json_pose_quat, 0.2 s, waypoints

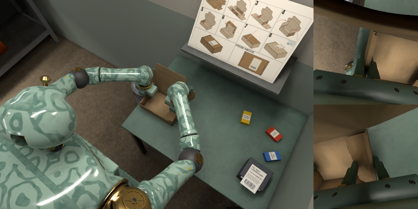R 582 -87 676, 0 5 -100, 2 -100 -5, 39. L 584 96 651, 1 1 -100, 2 -100 -1, 8. Base. Camera 195 -341 1669, 33 32 -89, 58 -81 -8
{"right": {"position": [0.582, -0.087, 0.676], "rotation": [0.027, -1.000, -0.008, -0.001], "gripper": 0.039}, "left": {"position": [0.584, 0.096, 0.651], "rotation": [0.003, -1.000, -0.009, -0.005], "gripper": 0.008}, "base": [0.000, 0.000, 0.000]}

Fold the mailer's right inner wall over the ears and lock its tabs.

{"right": {"position": [0.582, -0.090, 0.659], "rotation": [0.008, -1.000, -0.009, 0.000], "gripper": 0.033}, "left": {"position": [0.583, 0.095, 0.648], "rotation": [0.001, -1.000, -0.008, -0.001], "gripper": 0.000}}
